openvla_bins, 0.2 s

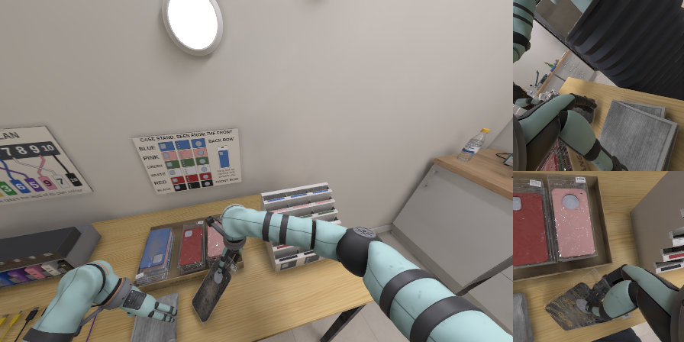R -104 306 535, -49 87 -4, 46 30 83, 6, tips 13 29 104, 19 48 105, 5 47 105. L -287 404 478, 2 80 60, -100 -4 8, 81, tips 12 16 101, 18 -94 101, 3 -94 103. Base. Head 6 32. Camera 675, 0 -82 -57

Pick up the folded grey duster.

128 132 128 127 130 129 0 128 128 128 128 128 128 128 128 128 124 136 128 122 124 126 253 128 128 128 128 128 128 128 128 128 128 128 128 128 128
